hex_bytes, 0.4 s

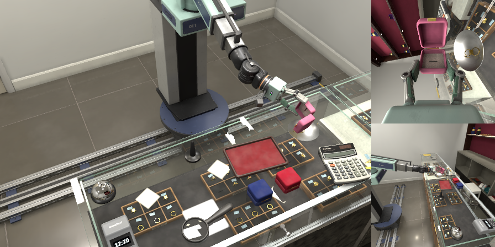R 384 929 984, 76 24 -60, -16 97 20, 61. Camera 1049, -2 71 70, 100 3 0

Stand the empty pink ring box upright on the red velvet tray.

8648067D06C28072A1771
